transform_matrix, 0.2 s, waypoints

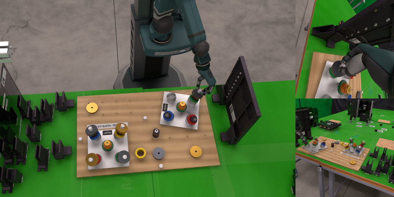R 468 98 115, 11 -33 -94, 74 66 -14, 11, tips 15 32 124, 21 57 126, 4 58 125. Base. Camera 1157 -405 1448, -46 15 -88, 22 97 6
matrix: -0.666 0.738 0.108 0.468 0.677 0.660 -0.327 0.098 -0.312 -0.144 -0.939 0.115; gripper: 0.011; thumb: 0.015 0.032 0.124; index: 0.021 0.057 0.126; middle: 0.004 0.058 0.125
base: 0.000 0.000 0.000

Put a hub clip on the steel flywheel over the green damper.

matrix: -0.659 0.744 0.110 0.469 0.684 0.654 -0.324 0.096 -0.313 -0.138 -0.940 0.111; gripper: 0.000; thumb: 0.015 0.039 0.122; index: 0.021 0.052 0.124; middle: 0.004 0.055 0.124
